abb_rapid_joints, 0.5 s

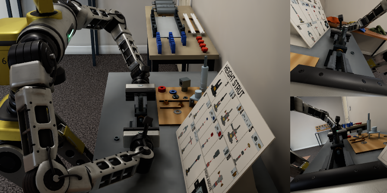R joints 10 45 -45 102 -40 50 -106, 323 -43 57, 1 100 0, 100 -1 0, 28. L joints 63 55 -108 110 0 28 -131, 323 36 55, -1 -97 -23, -100 1 0, 16. Torso joints 335. Base. Camera 308 -1038 669, 3 89 -46, 100 -3 0
T_ROB_R: MoveAbsJ [10.0,45.1,-44.9,102.3,-40.3,49.8,-106.4], vmax, fine, tool0;
T_ROB_R: g_MoveTo 28.4;
T_ROB_L: MoveAbsJ [63.1,54.9,-108.3,110.0,-0.2,27.6,-131.0], vmax, fine, tool0;
T_ROB_L: g_MoveTo 15.9;
Set_torso [335.2];
Set_base [0.0,0.0,0.0];

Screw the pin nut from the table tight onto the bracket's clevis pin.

T_ROB_R: MoveAbsJ [10.9,52.5,-44.5,109.8,-41.8,46.4,-100.4], vmax, fine, tool0;
T_ROB_L: MoveAbsJ [62.9,54.6,-108.1,110.0,-0.1,27.3,-131.1], vmax, fine, tool0;
T_ROB_L: g_MoveTo 0.0;
